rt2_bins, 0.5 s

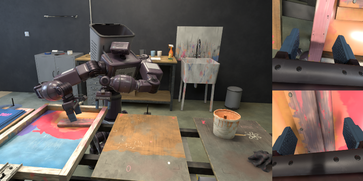R 414 -502 914, 21 22 -95, 78 -62 3, 94. L 409 -314 916, 28 -28 -92, -70 -72 0, 68. Camera 1451 -891 1434, -73 60 -32, 63 77 1

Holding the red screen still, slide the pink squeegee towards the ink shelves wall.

0 125 134 108 130 131 129 0 128 125 105 126 126 129 176
